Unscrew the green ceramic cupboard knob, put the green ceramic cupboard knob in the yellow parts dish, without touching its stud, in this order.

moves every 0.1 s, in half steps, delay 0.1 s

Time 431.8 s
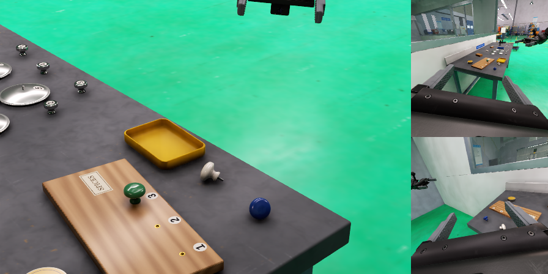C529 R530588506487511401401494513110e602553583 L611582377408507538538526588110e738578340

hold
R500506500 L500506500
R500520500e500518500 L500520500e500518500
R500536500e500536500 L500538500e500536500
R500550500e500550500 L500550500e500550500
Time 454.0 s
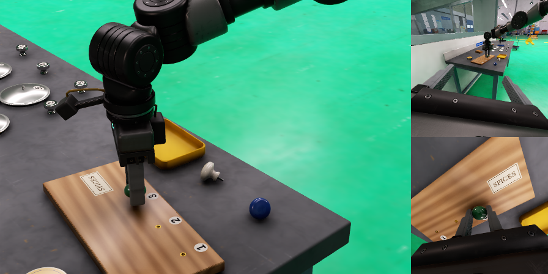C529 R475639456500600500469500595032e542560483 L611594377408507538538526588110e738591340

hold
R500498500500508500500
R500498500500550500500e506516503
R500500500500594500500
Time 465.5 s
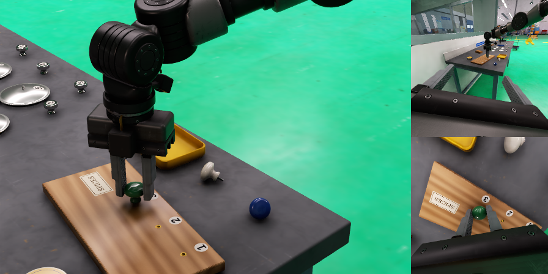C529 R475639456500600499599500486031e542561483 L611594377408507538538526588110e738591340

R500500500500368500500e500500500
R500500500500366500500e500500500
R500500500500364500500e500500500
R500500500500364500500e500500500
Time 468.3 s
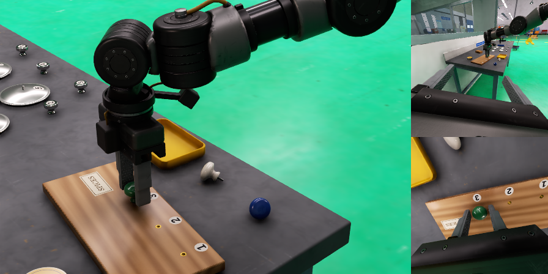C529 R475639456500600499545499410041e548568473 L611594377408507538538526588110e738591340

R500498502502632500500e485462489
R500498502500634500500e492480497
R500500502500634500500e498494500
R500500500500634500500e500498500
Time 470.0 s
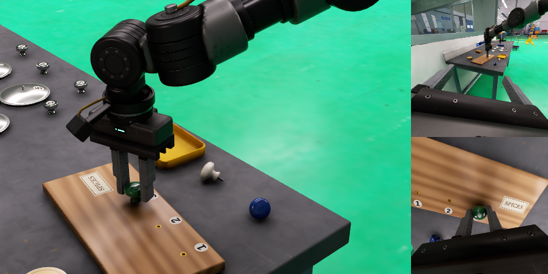C529 R475639456500600500413500548031e545560470 L611594377408507538538526588110e738591340

R500500500500370500500
R500500500500366500500
R500500500500364500500
R500500500500366500500
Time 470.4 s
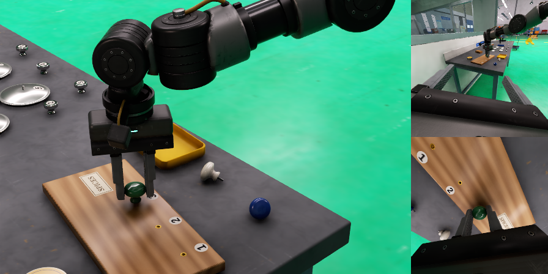C529 R475639456500600500404500471031e548567472 L611594377408507538538526588110e738591340

R500500500500366500500
R500500500500366500500
R500500502500366500500
R500500502500366500500
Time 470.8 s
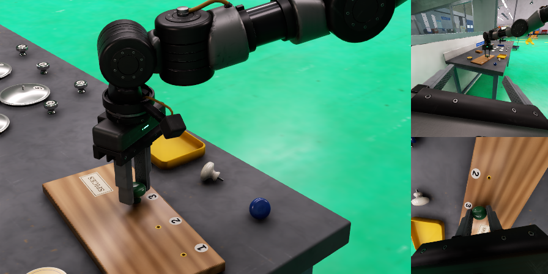C529 R475639456500600500460500408031e549572477 L611594377408507538538526588110e738591340

R500500502500366500500
R500500502500366500500e478474524
R500500502500366500500
R500500502500366500500
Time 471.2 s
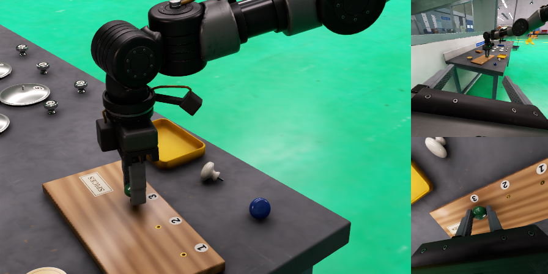C529 R475638456500600500544500410031e547571481 L611594377408507538538526588110e738591340

R500500502500366500500
R500500502500368500500
R500500502500366500500e484466499
R500500502500368500500e492482499
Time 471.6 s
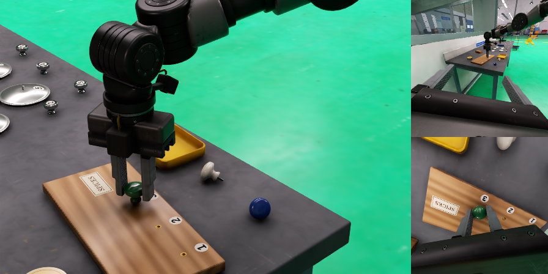C529 R475638456500600500597500476031e542562483 L611594377408507538538526588110e738591340

R500500502500366500500e498498498
R500500502500366500500e500500500
R500500502500366500500e500500498
R500500502500366500500e502502500
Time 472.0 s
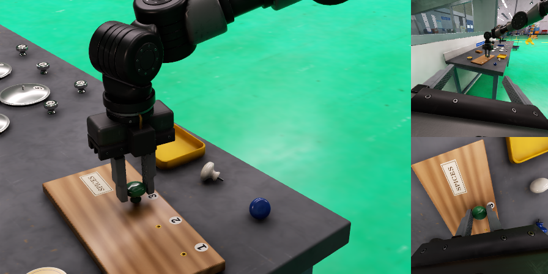C529 R475638456500600500581500558031e542560483 L611594377408507538538526588110e738591340

R500500500500366500500
R500500500500366502500e500500500
R500500500500364502500e498500498
R500500500500372500510e502506502
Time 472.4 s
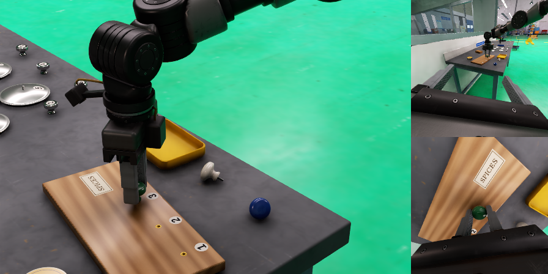C529 R475638456500600500509500600031e541559483 L611594377408507538538526588110e738590340

R498500500500414500500
hold
hold
R500498500500508500500
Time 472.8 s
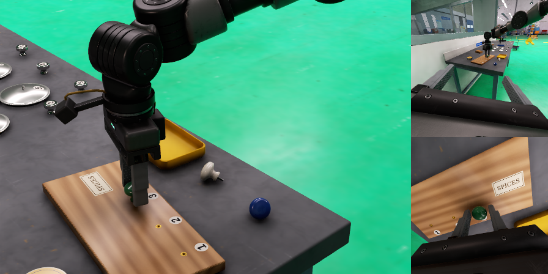C529 R475639456500600500460500592041e541560483 L611594377408507538538526588110e738591340

R500498500500548500500
R500500500500594500500
R502502500500624500500e518542500
R500500500500632500500
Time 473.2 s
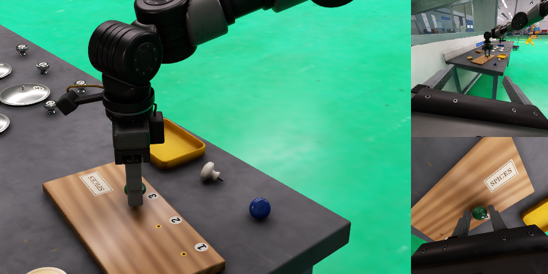C529 R475638456500600500497500600041e542561483 L611594377408507538538526588110e738591340

R500500500500634500500
R500500500500634500500
R502500500500634500500
R502500500502634500500
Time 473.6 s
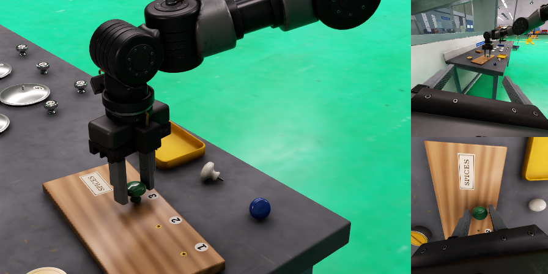C529 R475638456500600500575500567041e546569482 L611594377408507538538526588110e738591340

R500500500502632500500
R500500500502632500500
R500500500500634500500e508496471
R500500500500634500500
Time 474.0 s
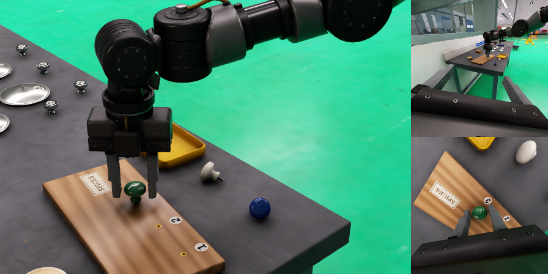C529 R475638456500600500599500487041e549573478 L611594377408507538538526588110e738591340

R502500498500634500500
R500498500502632500500
R500498500502634500500
R500498500502634500500
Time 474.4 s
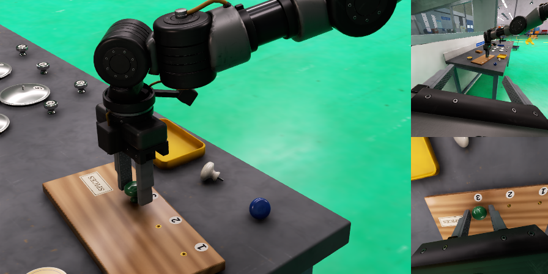C529 R475638456500600500554500416041e549569473 L611594377408507538538526588110e738591340

R500500500500634500500
R502500500500634500500e489470493
R500500502500634500500e496490498
R500500502500634500500e500502500
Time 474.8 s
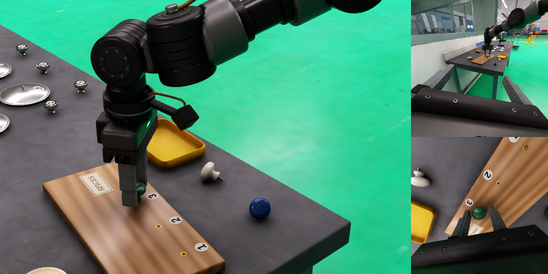C529 R475638456500600500470500405041e546560470 L611594377408507538538526588110e738591340

R500500500500634500500e500500500
R500498500500634500500e500498500
R500498500500634500500e500500500
R500500500500634500500e500504502
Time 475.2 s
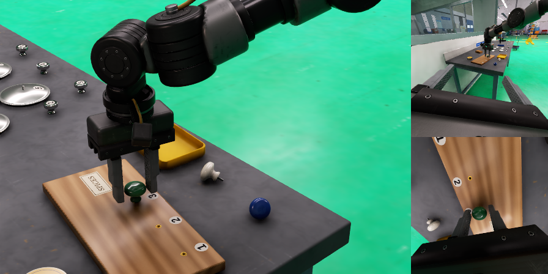C529 R475638456500600500408500461041e546560470 L611594377408507538538527588110e738590340

R500500500500634500500e500500500
R500500500500626500485e500502502
R500500500500586500500
hold
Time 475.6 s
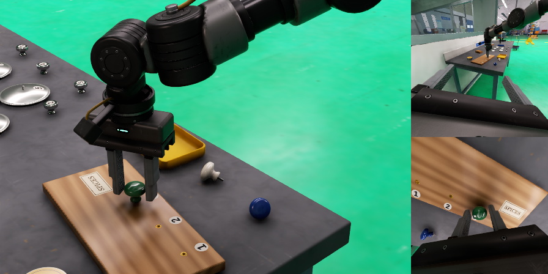C529 R475638456500600500409500542041e546560470 L611594377408507538538526588110e738591340

hold
hold
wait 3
R500500500500452500500
R500500500500404500500e515538509
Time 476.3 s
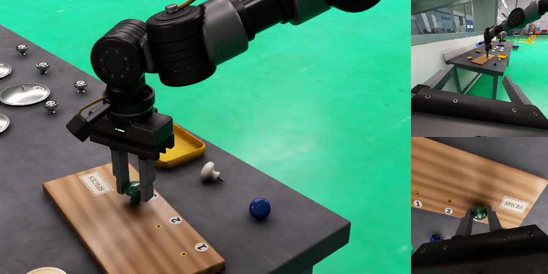C529 R475638456500600500413500549031e545560470 L611594377408507538538526588110e738590340

R500500500500370500500
R500500500500366500500
R500500500498364500500
R500500502498364500500
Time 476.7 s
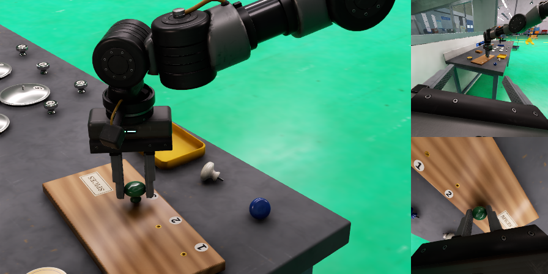C529 R475638456500600500402500482031e548567472 L611594377408507538538526588110e738591340

R500500502500368500500
R500500502500366500500
R498500502500368500500
R500500502500368500500
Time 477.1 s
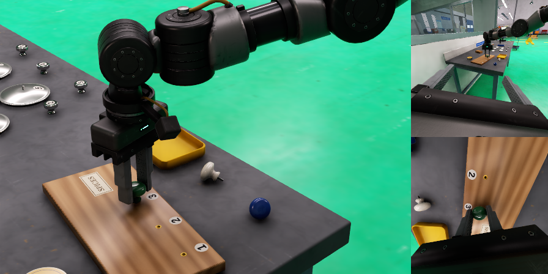C529 R475638456500600500451500413031e549572477 L611594377408507538538526588110e738590340

R500500500500366500500
R500500500500366500500
R500500500500364500500
R500500500500366500500
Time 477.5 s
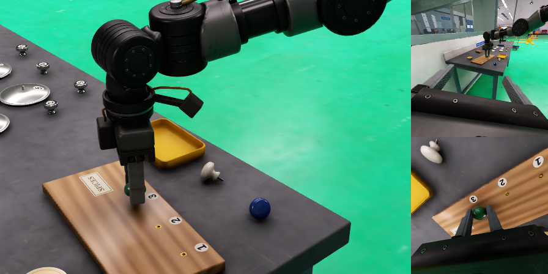C529 R475638456500600500535500406031e547570481 L611594377408507538538526588110e738590340

R500500500500366500500
R500500500500368500500
R500500500500368500500e484466499
R500500500500366500500e492482499
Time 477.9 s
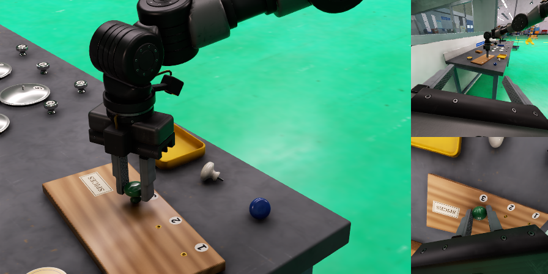C529 R475638456500600500594500466031e543562483 L611594377408507538538527588110e738591340

R500500500500364500500e498496500
R500500500500366500500e500500500
R500500500500366500500e500500500
R500500500500366500500e502502502
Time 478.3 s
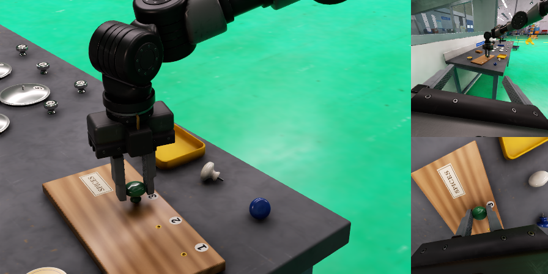C529 R475638456500600500587500549031e542560483 L611594377408507538538526588110e738591340

R500500500500366500500e500500500
R500500500500366500500e502502502
R500500500500366500500
R500500502500374500510e500500502
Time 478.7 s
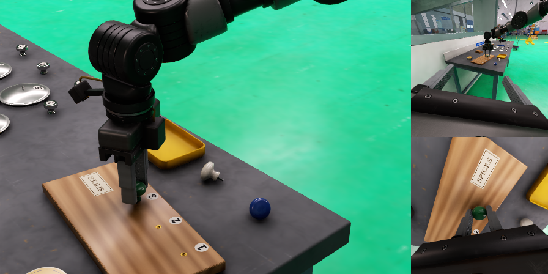C529 R475638456500600500519500598031e542560483 L611594377408507538538526588110e738591340

R500500502500414500500
R500500502500458500500
R500498500
R500498500500508500500
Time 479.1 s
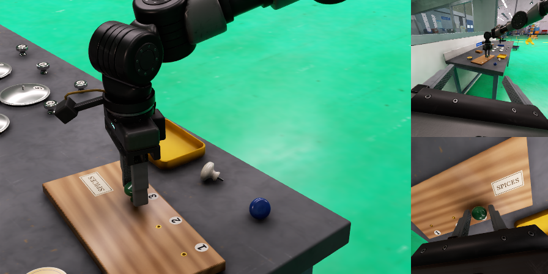C529 R475638456500600500460500592041e541560483 L611594377408507538538526588110e738591340

R500498498500550500500
R500500498500594500500e514530501
R500500500500626500500
R500502502500634500500
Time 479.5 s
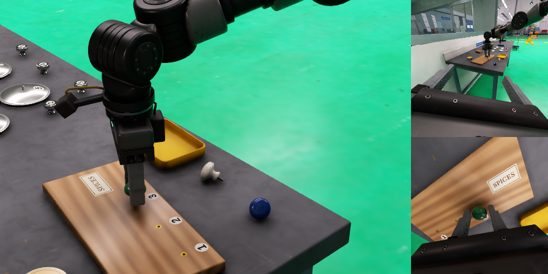C529 R475638456500600500486500599041e542562483 L611594377408507538538526588110e738591340

R500500502500636500500
R502500500500634500500
R500500500500634500500
R502500498500634500500
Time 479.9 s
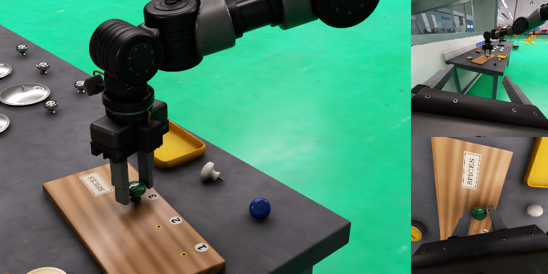C529 R475638456500600500566500575041e546569482 L611594377408507538538526588110e738591340

R500500500502634500500
R502500500502634500500
R500500500502632500500
R500500500500634500500e499482468
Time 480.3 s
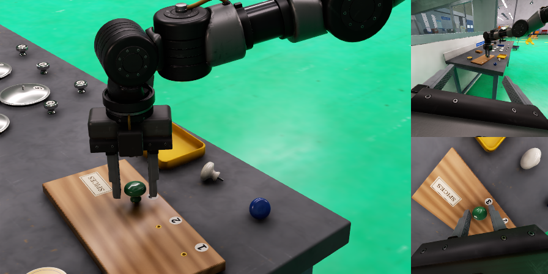C529 R475638456500600500600500498041e549573478 L611594377408507538538526588110e738591340

R500500500500634500500
R500498500502634500500
R500498500502634500500
R500498500502634500500
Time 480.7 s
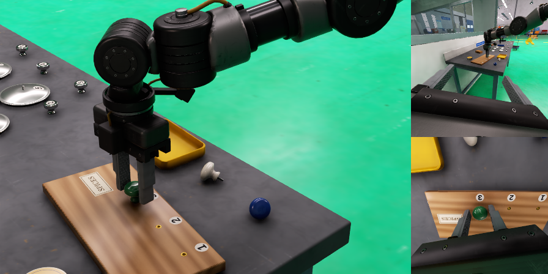C529 R475638456500600499563500422041e548568473 L611594377408507538538526588110e738591340

R502500502500632500500
R500498500500634500500e490474495
R500498500500632500500e498492498
R500500500500634500500e500504502
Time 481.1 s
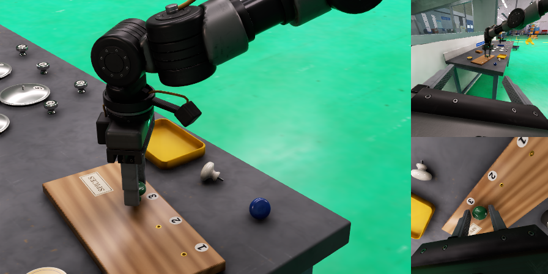C529 R475638456500600500481500402041e546560470 L611594377408507538538526588110e738591340

R500500500500634500500e500500500
R500500500500636500500e500500500
R500500500500636500500e500500500
R500500502500636500500e500500500
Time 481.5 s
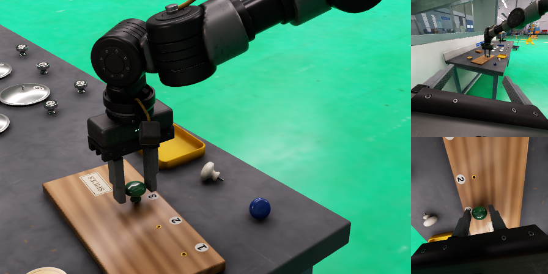C529 R475638456500600500413500451041e545560470 L611594377408507538538526588110e738591340

R500500500500636500500e500500500
R500498500500626500485e500504502
R500500500500584500500
hold
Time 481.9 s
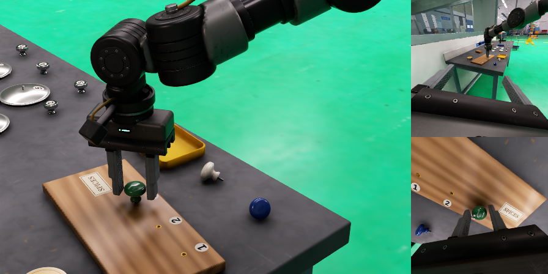C529 R475638456500600500406500534039e545560470 L611594377408507538538526588110e738591340

R500500500500508500500
hold
hold
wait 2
R500500500500452500500
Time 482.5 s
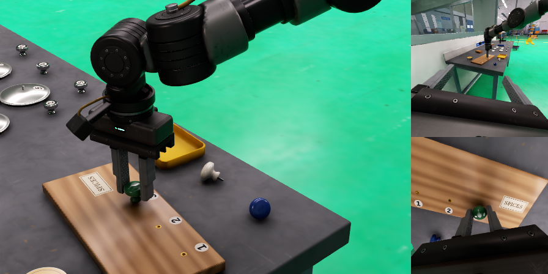C529 R475638456500600500413500549031e545560470 L611594377408507538538526588110e738591340

R498500500500404500500e515538509
R498500500500370500500
R500500500500366500500
R500500500500366500500
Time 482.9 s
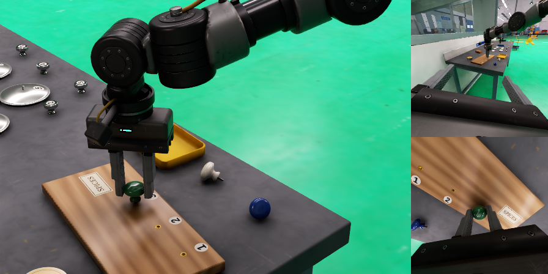C529 R475638456500600500400500503031e547566471 L611594377408507538538526588110e738591340

R500500502500366500500
R500500502500366500500
R500500502500366500500
R500500502500366500500
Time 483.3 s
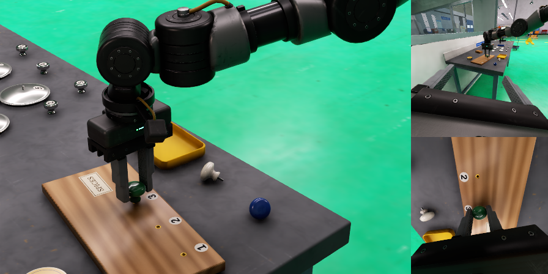C529 R475638456500600500433500426031e549572476 L611594377408507538538526588110e738591340

R500500502500366500500
R502500502500366500500
R500500502500366500500e478470522
R500500502500366500500
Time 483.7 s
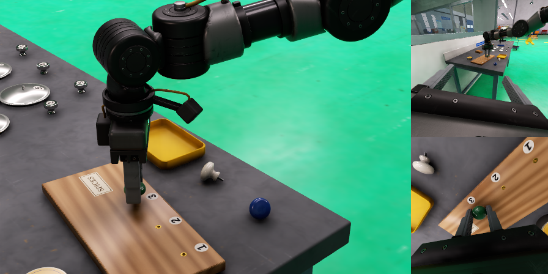C529 R475638456500600500513500401031e548572480 L611594377408507538538526588110e738591340

R500502502500366500500
R500502500500366500500
R500502500502366500500
R500500500502366500500e484464497
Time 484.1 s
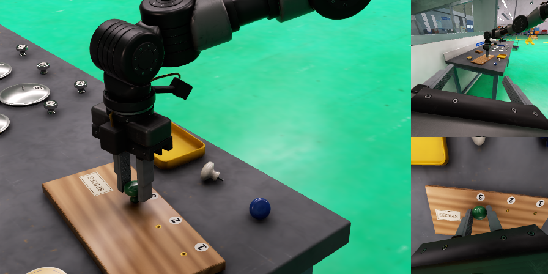C529 R475638456499600500584500446031e544565483 L612594377408507538538527588110e738590340

R500500502502368500500e492482499
R500500502500364500500e498498500
R500500502500366500500e500502500
R500500502500366500500e500502500
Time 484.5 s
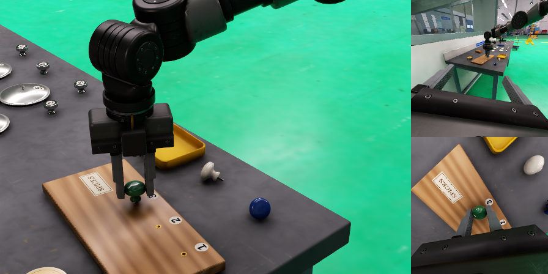C529 R475638456500600500596500529031e541560483 L611594377408507538538526588110e738591340

R500500500500366500500e500500500
R500500500500366500500e498496498
R500500500500366500500e500500500
R500500500500366500500
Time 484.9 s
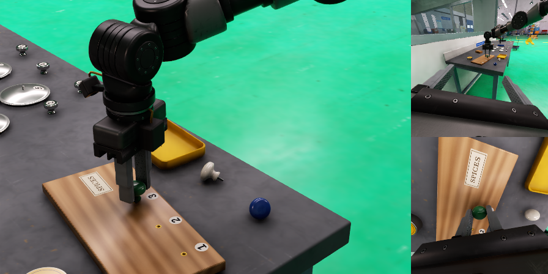C529 R475638456500600500540500592031e541560483 L611594377408507538538526588110e738591340

R500500500500374500510e502502500
R500500500500414500500
hold
hold
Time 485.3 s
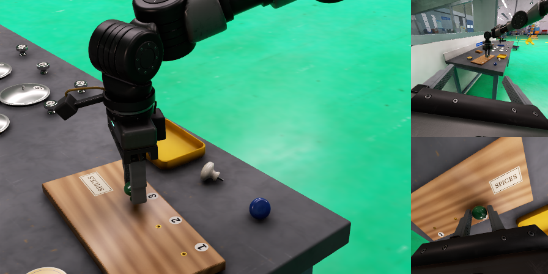C529 R475638456500600500464500593041e541560483 L611594377408507538538527588110e738590340

R500500500500508500500
R500500500500548500500e506518501
R500500500500594500500
R500500500500624500500
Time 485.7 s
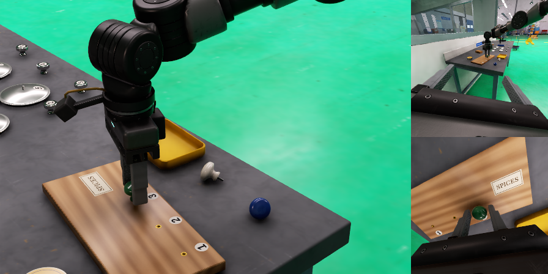C529 R475638456500600500469500595041e542560483 L611594377408507538538526588110e738591340

R498500500500632500500
R502502500500634500500e527546490
R502500500500636500500
R502500500500636500500
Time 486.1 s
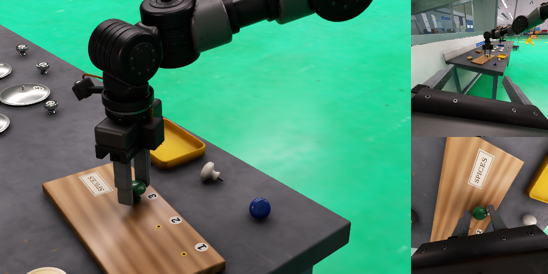C529 R475638456500600500548500587041e545568482 L611594377408507538538527588110e738591340

R500500500502634500500
R500500500502634500500
R500500500502634500500
R500500500500632500500
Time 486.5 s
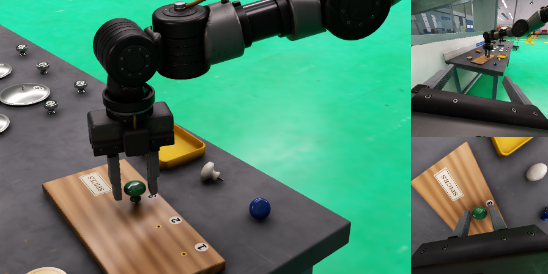C529 R475638456500600500598500518041e549572479 L611594377408507538538526588110e738591340

R500500500500634500500
R500500500500634500500e493470468
R500498500502634500500
R500498500502632500500
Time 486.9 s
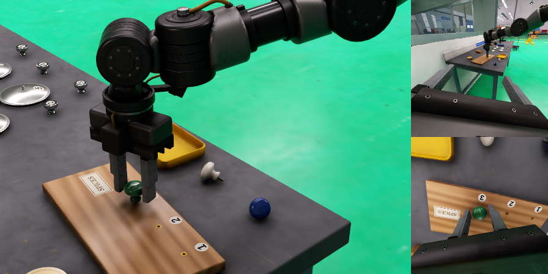C529 R475638456500600499577499437041e549570474 L611594377408507538538526588110e738591340

R500498500502632500500
R500498502500634500500
R502498500500634500500e489474493
R500500500500634500500e498496498
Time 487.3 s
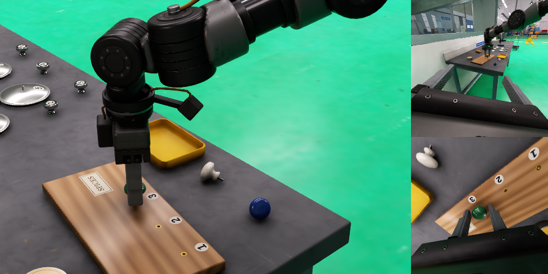C529 R475638456500600500502500400041e546561470 L611594377408507538538526588110e738591340

R500500500500634500500e502504500
R500500500500634500500e500500500
R500498500500634500500e498498500
R500500500500634500500e500500500
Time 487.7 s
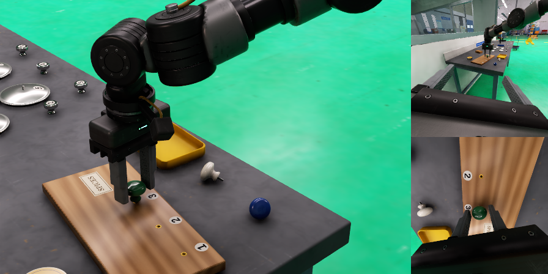C529 R475638456500600500425500434041e546560470 L611594377408507538538526588110e738591340

R500500500500634500500e498500502
R500500500500634500500e498498502
R500500500500628500485e500504502
R500500500500586500500
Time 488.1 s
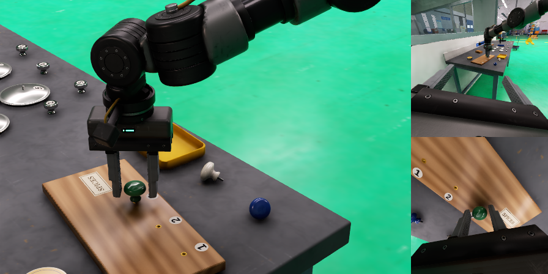C529 R475638456500600500401500513041e545560470 L611594377408507538538527588110e738591340

R500500500
hold
hold
hold
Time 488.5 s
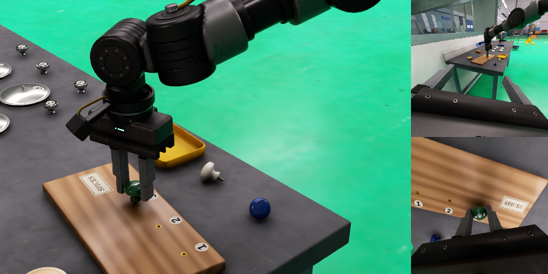C529 R475638456500600500413500549031e545560470 L611594377408507538538526588110e738591340

hold
R500500500500452500500e508522503
R500500500500404500500
R500500500500372500500
R500500500498366500500
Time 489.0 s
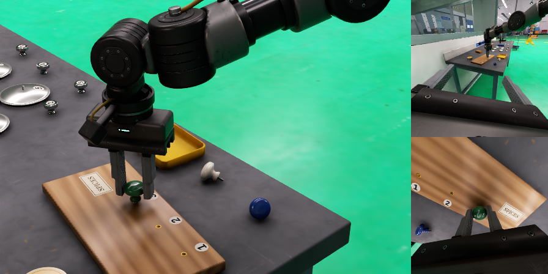C529 R475638456500600500401500514031e547563471 L611594377408507538538526588110e738591340

R500500502498366500500
R500500502500366500500
R500500502500366500500
R500498502500366500500
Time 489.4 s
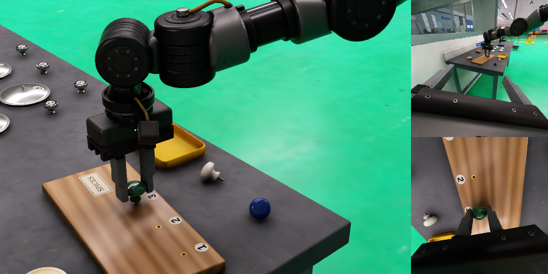C529 R475638456500600500425500434031e549571475 L611594377408507538538526588110e738591340

R500498502500366500500
R500500502500366500500
R500500500500366500500e484482525
R500500500500366500500
